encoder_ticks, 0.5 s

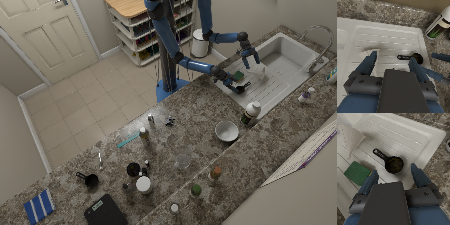R joints -19 21 80 24 -56 -31, 660 62 69, 55 54 -64, 70 -71 0, 92. L joints 9 9 111 15 -69 -15, 638 246 151, 79 -12 -60, -14 -99 2, 92. Torso joints 761. Base. Camera 1099 -867 1215, -43 29 -86, 61 79 -4
1833,2287,2960,2319,1408,1696,92,2146,2148,3312,2219,1265,1879,92,761,0,0,2048

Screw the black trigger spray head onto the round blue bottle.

1833,2287,2961,2318,1408,1696,92,2149,2107,3322,2264,1366,1826,92,761,0,0,2048
